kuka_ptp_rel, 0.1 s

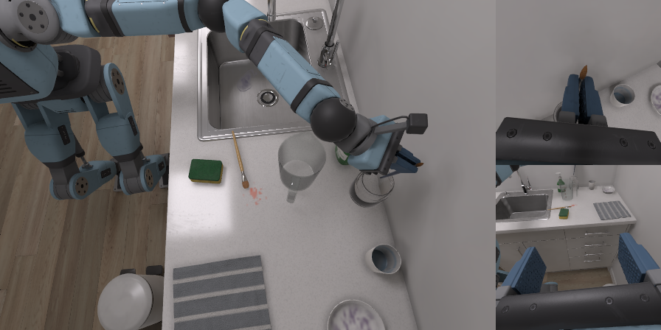R joints 49 24 -23 132 -92 69 -11, 418 -65 399, 8 97 -21, 99 -5 16, 94. L joints 40 88 -35 63 -142 48 45, 495 1039 280, 38 81 -44, 84 -50 -19, 5. Torso joints 334. Camera 679 764 783, -39 -4 -92, 7 99 -8

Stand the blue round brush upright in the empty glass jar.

R: PTP_REL {A1 0.04, A2 -0.04, A3 -0.07, A4 -0.06, A5 -0.05, A6 0.00, A7 0.00}
L: PTP_REL {A1 -0.44, A2 -0.39, A3 -0.28, A4 -0.47, A5 -0.36, A6 -0.67, A7 0.62}
L: GRIP(0.0)
